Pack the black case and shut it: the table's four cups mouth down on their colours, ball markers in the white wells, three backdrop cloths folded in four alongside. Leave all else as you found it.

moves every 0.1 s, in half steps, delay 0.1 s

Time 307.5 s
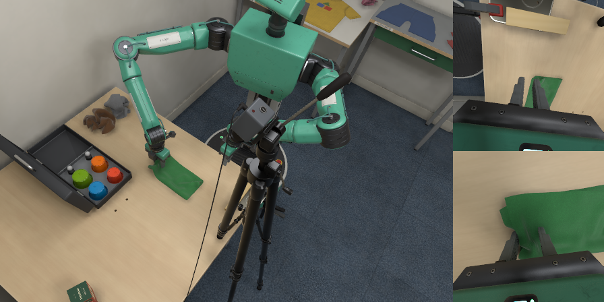C554 R455852474503600497582495443032e419743544 L530813456488598487444483419016e610712429

R501502502
R501502502502500500497
R501504502
R501504502502500500497
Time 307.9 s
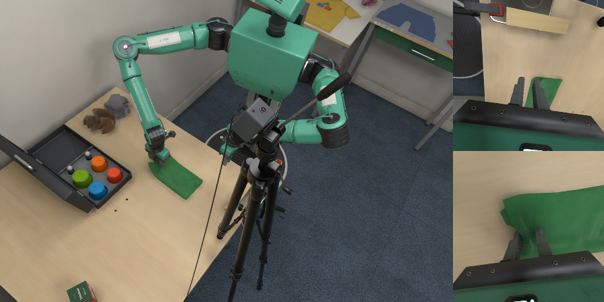C554 R455852474504600497582495443026e419743544 L530813456488598487444483419016e610712429

hold
R499504504500500502497
hold
R499504504502500500494
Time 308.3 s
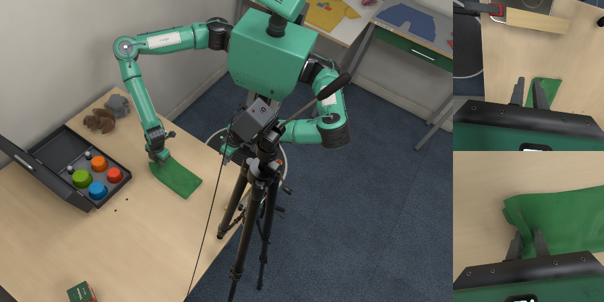C554 R455852474504600497582495443021e419743544 L530813456488598487444483419016e610712429

R501504504502500500500
R501504502502500500494
hold
R501504502500500500495
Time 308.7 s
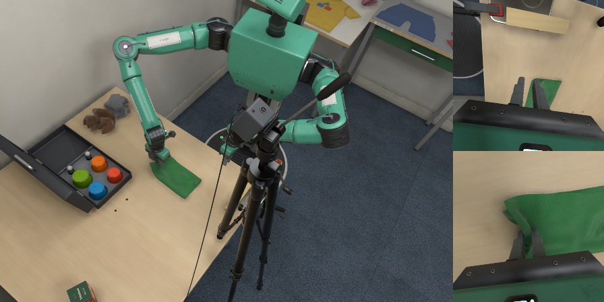C554 R455852474504600497582495443012e419743544 L530813456488598487444483419016e610712429

hold
R501502504500500502494
R501504502501500502494
R501504502502500500495
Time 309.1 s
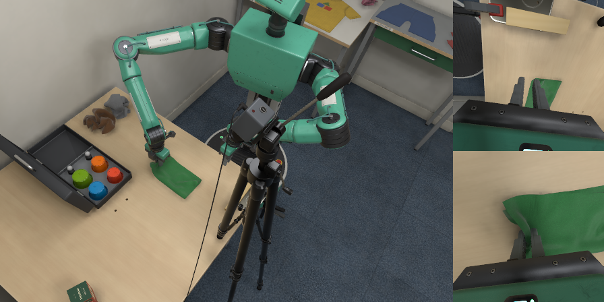C554 R455852474503600497582495443010e419743544 L530813456488598487444483419016e610712429

hold
hold
R501502502
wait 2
R504490499
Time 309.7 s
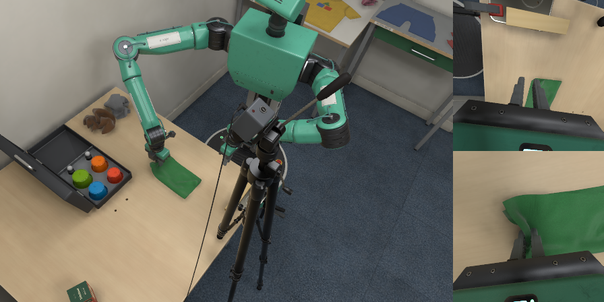C554 R455852474504600497582496443010e419743544 L530813456488598487444483419016e610712429

R509480498501500502500
R512466495
R516454494501500502500
R516448492501500502500
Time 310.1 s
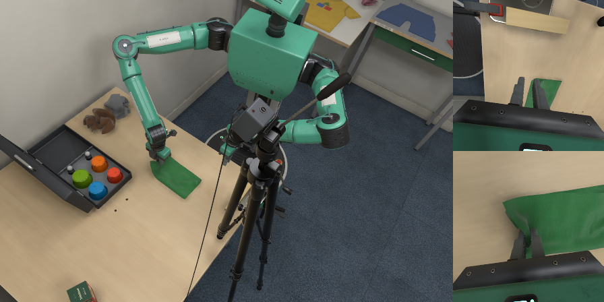C554 R457846473502600498582497443010e419741543 L530813456488598487444483419016e610712429

R516448492503500505500
R516450492503502503500
R515446489501504502500
R515442489500506502500e504470493
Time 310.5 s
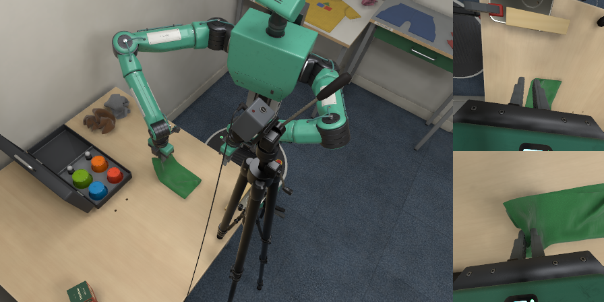C554 R460835471500600500581500442010e419736542 L530813456488598487444483419016e610712429

R517438490500508500500
R517436490502510500500
R516434487502510500500
R513438491500510500500
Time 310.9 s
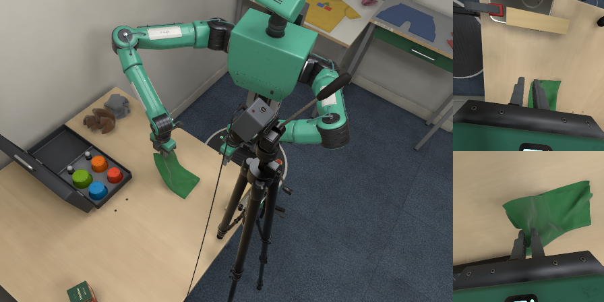C554 R463822468500600500577500437010e420729542 L530813456488598487444483419016e610712429

R510436492500510500500
R505434495500514500500
R500432498498520501500e502466507
R493432502498526501500
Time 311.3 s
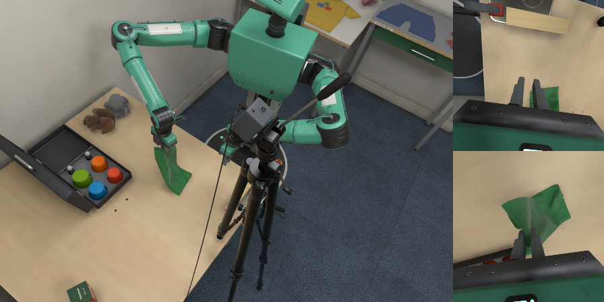C554 R463809467500600499570500429010e420723544 L530813456488598487444483419016e610712429

R486430505496530501500
R480430507496532501500
R474434512497532503500
R467440515497532503500
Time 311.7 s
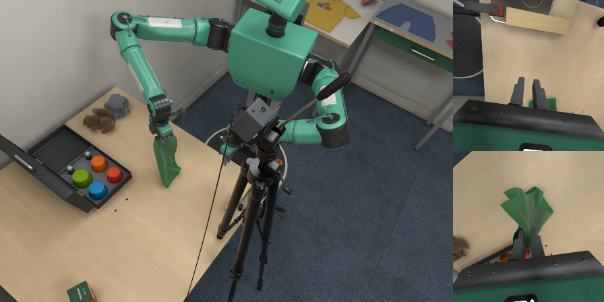C554 R459795469498600497553498415010e419718551 L530813456488598487444483419016e610712429

R460450519495532503500
R449460524494530500500e491490551
R441468529494528500500
R434476533496528501500
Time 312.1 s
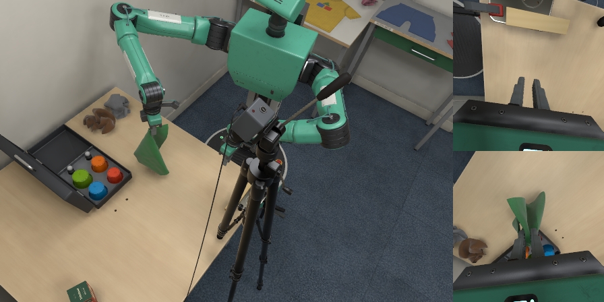C554 R449786473497600493533495406010e417716562 L530813456488598487444483419016e610712429

R429482536495530503500
R427486535493528502500
R427486535494528500500
R427486535494528500500e496514557
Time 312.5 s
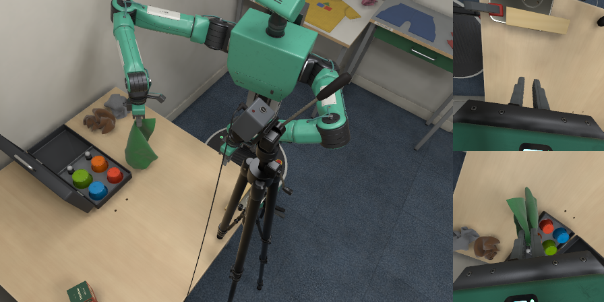C554 R433783480495599490513491401010e415719576 L530813456488598487444483419016e610712429

R427486535493528502500e499510553
R427486535493528502500
R427488537494530500500
R429488536494528500500
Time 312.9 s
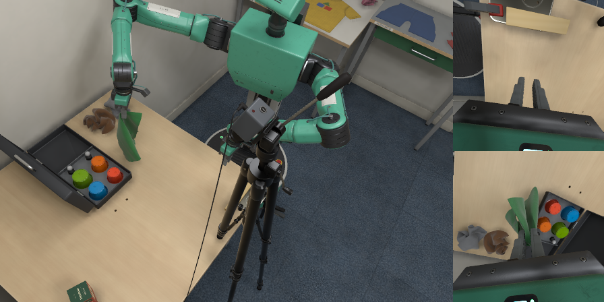C554 R417781488492599486492486401010e415723588 L530813456488598487444483419016e610712429

R434492535493524502500
R436494533493520502500
R438496532494518500500
R441498531494516500500
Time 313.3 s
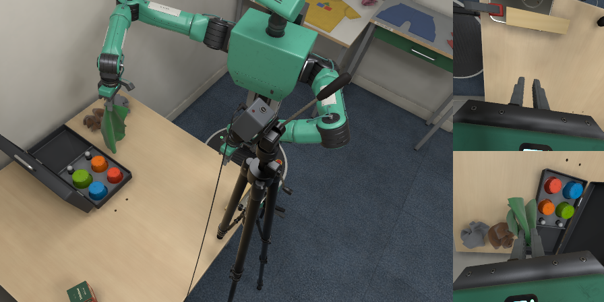C554 R403780495489598483477481405010e415727597 L530813456488598487444483419016e610712429

R439500530494516500500
R441500531494518500500
R440500532494518500500
R440500532494516500500
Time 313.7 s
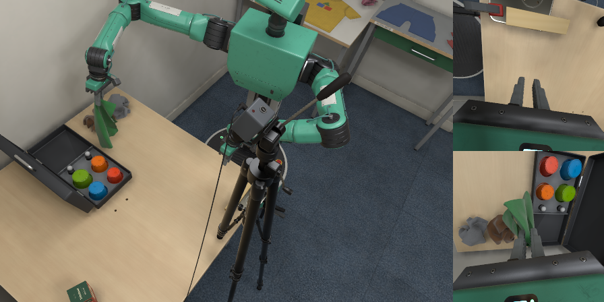C554 R390781501487597480465477409010e416731603 L530813456488598487444483419016e610712429

R441500531494516500500
R439502530493516502500
R441502531493516502500
R440500532494516500500
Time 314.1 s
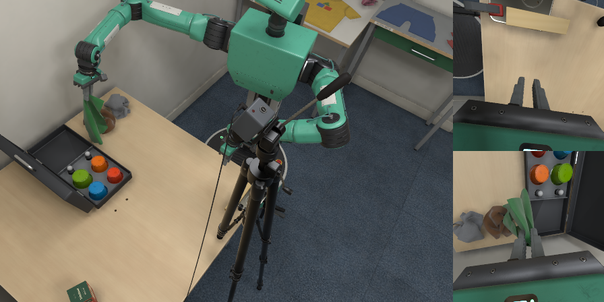C554 R376782507485596477455473415010e418733608 L530813456488598487444483419016e610712429

R443498531494516500500
R450500527494514500500
R464500520496512501500
R481498510
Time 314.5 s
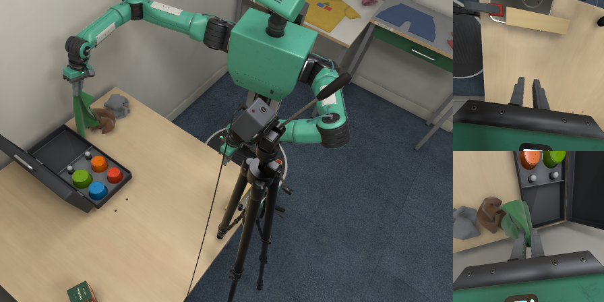C554 R366782513483595475446470421010e418734610 L530813456488598487444483419016e611712429

hold
R504496501
hold
hold
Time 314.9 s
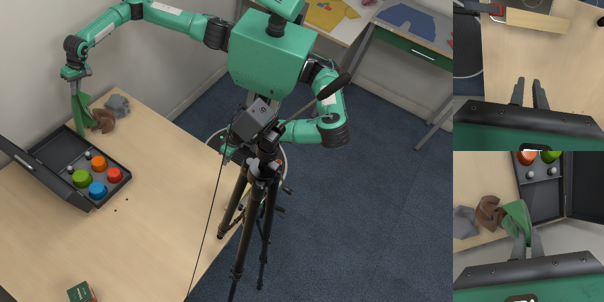C554 R365782513482595475445469422010e418735610 L530813456488598487444483419016e611712429

hold
hold
R504496501
hold
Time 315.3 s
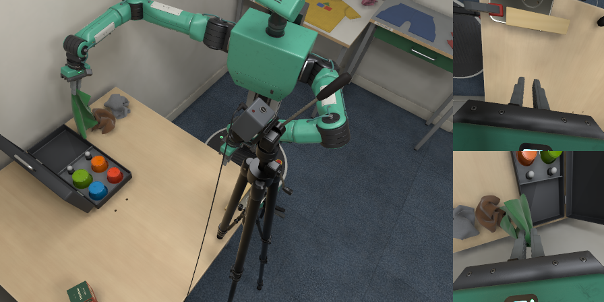C554 R365782513482595475445469422010e418735610 L530813456488598487444483419016e611712429

hold
hold
hold
hold
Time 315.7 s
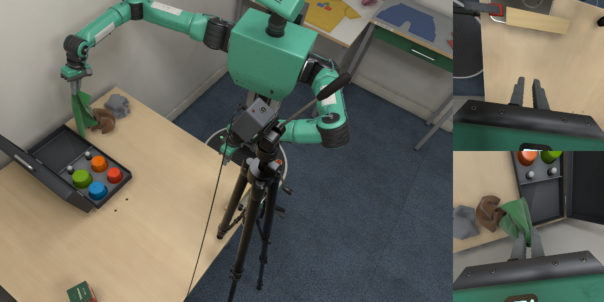C554 R365782513482595475446469422010e418735610 L530813456488598487444483419016e611712429

hold
hold
hold
hold
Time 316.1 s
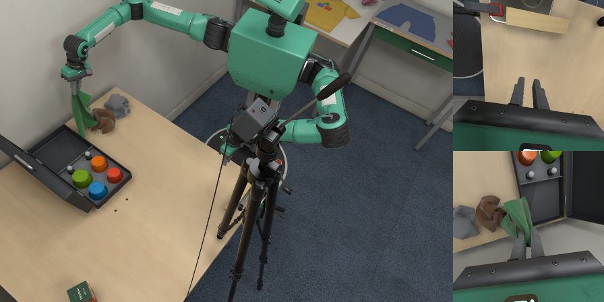C554 R365782513482595475446469422010e418735610 L530813456488598487444483419016e611712429

hold
hold
hold
hold
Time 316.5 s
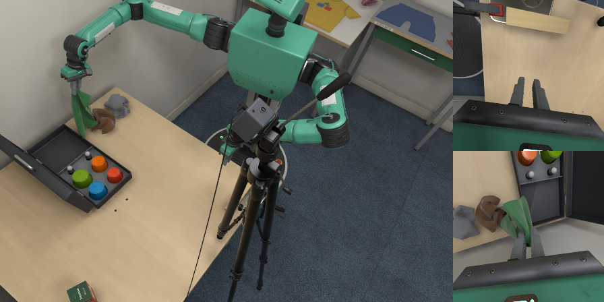C554 R365782513482595475446469422010e418735610 L530813456488598487444483419016e611712429

hold
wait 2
R506484500 L504498501501500502500
R513470497 L504496499503498505503
R519454497500500498500 L507494498505496505500
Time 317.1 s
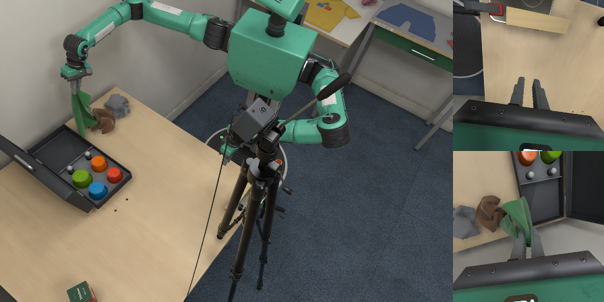C554 R366780513482595475446469422010e418734610 L530813456486598488444483419019e612713429

R522446495502500499500e499482487 L509494496506496508500
R522444495503500497500 L509494496506498508500
R524444494503500497500 L509494496506498508503
R528452495 L507494496506496508500
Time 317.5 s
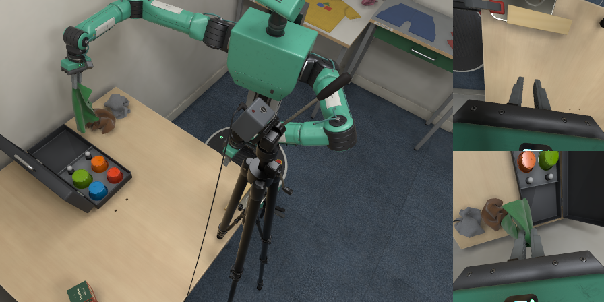C554 R370769512484596477445472422010e418732608 L532812455481598492447484417022e618714428

R533454494504500499500 L507494496506496508500
R541458492504504499500 L507494496506496508500
R550462490502508499500 L509494498506496510504
R563470487503512497500 L509494496506496510500
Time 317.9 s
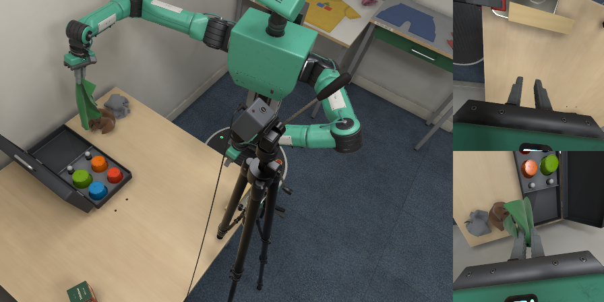C554 R378761510485597479442474423010e417730607 L533811454476597496450484415026e624716427

R571478487503514497500 L509494498506496508500
R576484486503514497500 L507494496506496508500
R578486485503514497500e499486489 L507494498506498508504
R580486485503514497500e498478483 L507492496506498508500
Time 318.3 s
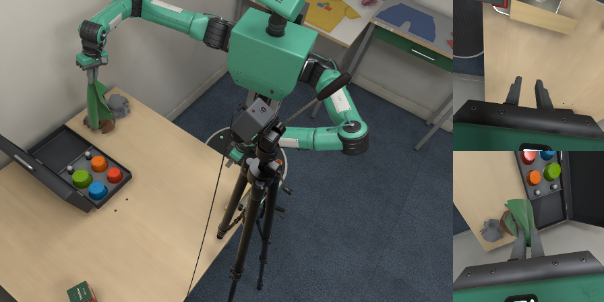C554 R393757507485597483434477428010e417728605 L534810453471596500453486413030e630717426

R580484485503516497500 L507492496506496508500
R578486485503516497500 L509494496506496508500
R580486485503516497500 L509494498506496508503
R580488485503514497500 L507494496506496508500
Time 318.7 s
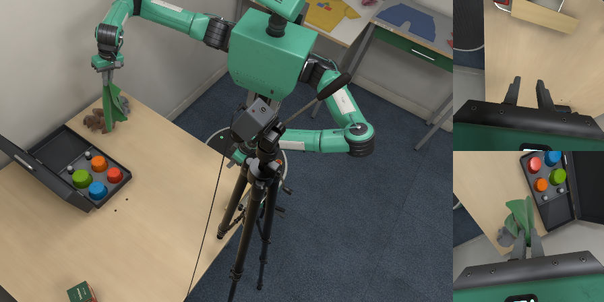C554 R409755503485598487426480436009e417724601 L535809452465594504456487411033e636719427

R580486487502514499500 L507492496506496510500
R579490489503516497500 L509494496506496510500
R581492489501518496500e500470467 L509494496506496508504
R583494490501520496500 L507494496506496508500
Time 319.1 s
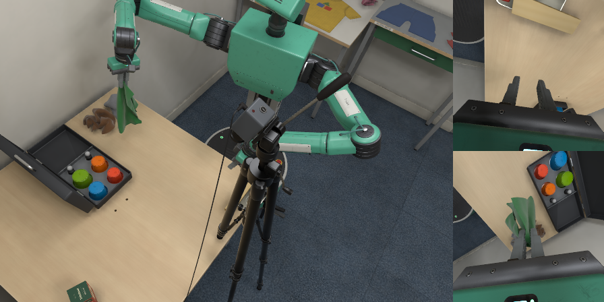C554 R425753500486598490418483445009e416719595 L536807451460591507460489409037e642721427

R581494491501522496500 L507492496506498508500
R581496491501524496500 L509492498506498508500
R582496492501524496500 L507492496506496508503
R582498492501524496500 L507494496506496508500
